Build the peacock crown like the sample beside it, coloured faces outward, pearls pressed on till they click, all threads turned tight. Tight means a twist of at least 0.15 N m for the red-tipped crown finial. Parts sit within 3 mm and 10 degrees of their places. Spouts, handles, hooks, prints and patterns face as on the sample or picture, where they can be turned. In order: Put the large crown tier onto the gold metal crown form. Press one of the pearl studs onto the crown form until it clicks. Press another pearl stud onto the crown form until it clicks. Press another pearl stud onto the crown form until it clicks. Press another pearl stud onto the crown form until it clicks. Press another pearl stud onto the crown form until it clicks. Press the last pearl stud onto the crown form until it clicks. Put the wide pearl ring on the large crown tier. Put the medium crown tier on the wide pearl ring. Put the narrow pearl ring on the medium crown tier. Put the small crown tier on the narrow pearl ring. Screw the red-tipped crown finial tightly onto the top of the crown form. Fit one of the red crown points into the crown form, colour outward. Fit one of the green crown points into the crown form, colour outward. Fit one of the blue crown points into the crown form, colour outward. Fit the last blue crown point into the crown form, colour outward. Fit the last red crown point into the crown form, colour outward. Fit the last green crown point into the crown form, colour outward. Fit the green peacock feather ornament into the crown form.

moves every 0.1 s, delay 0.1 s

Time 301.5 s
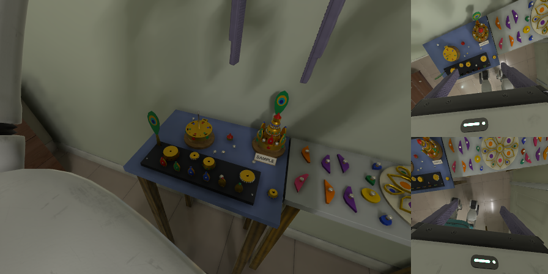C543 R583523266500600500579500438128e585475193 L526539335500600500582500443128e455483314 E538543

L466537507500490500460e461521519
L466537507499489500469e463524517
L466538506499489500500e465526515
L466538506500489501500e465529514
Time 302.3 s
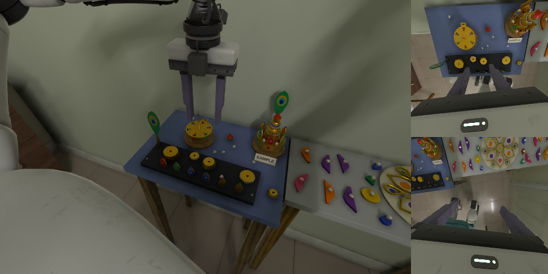C543 R583523266500600500579500438128e585475193 L494574341500600500597500475058e422505326 E538543

L466537506500489501500e470533498
L466537506500489501500e470534495
L467537506500490500500e471534492
L471534506500491500500e476529491
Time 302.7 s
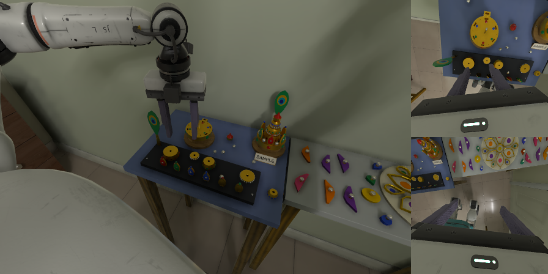C543 R583523266500600500579500438128e585475193 L479591344500600500600500492058e407520325 E538543

L476529505500492501500
L485522503
L494514501500498500500
L499507500
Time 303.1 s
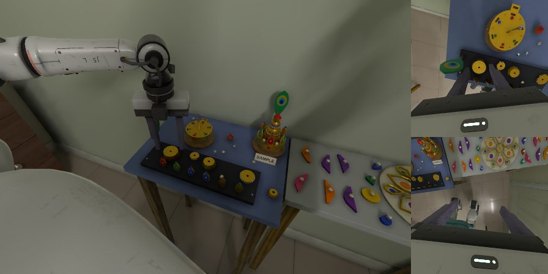C543 R583523266500600500579500438128e585475193 L470602346500600500600500501058e399530321 E538543

hold
hold
hold
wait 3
L500502500500498500500
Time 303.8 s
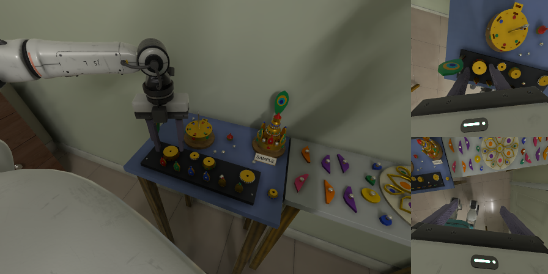C543 R583523266500600500579500438128e585475193 L470603346500600500600500501058e399531321 E538543

L500504500500495500500
L500510501500494500500
L500515501500494500500
L500513500
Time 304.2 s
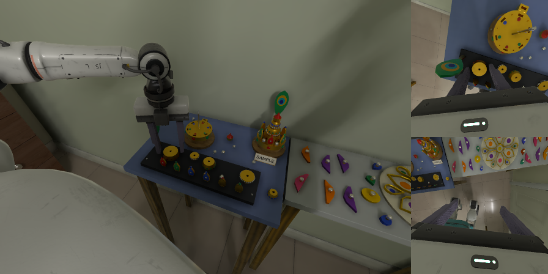C543 R583523266500600500579500438128e585475193 L470606346500600500600500507058e399531322 E538543

L500508500
L499504500
hold
hold
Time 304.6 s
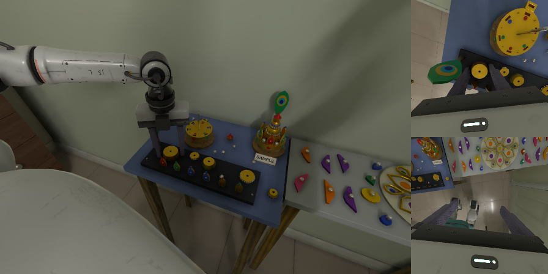C543 R583523266500600500579500438128e585475193 L470610346500600500599500510058e399532322 E538543

L501500499500500500487
hold
L500500500
hold
hold
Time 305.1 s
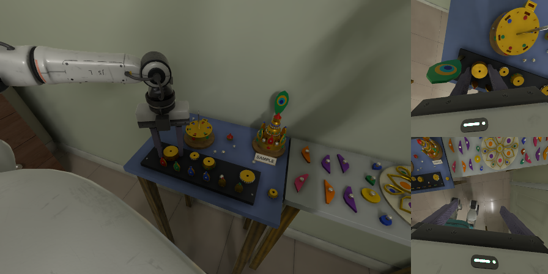C543 R583523266500600500579500438128e585475193 L470610346500600500599500510049e399532322 E538543

L500500500500500500495
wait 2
L500493500
L500484500
L500472500
L501462501
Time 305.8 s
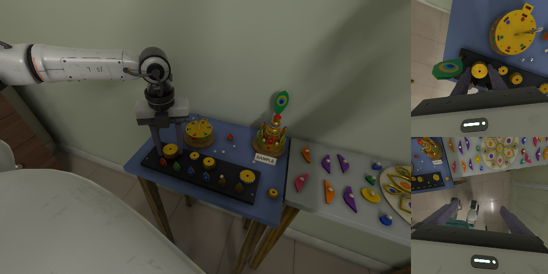C543 R583523266500600500579500438128e585475193 L470606346500600500599500510049e399531322 E538543

L504457505
L509457510
L518466519
L526477527500501500500
